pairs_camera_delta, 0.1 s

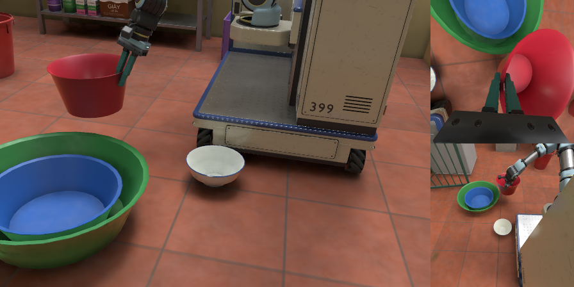R -281 -184 1171, -44 84 33, -85 -50 14, 10. Camera 724, 6 -87 -49

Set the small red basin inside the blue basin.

position x=-1 y=+19 z=-53 rotation rx=+0.1 ry=-5.0 rz=-2.3 grip=-10
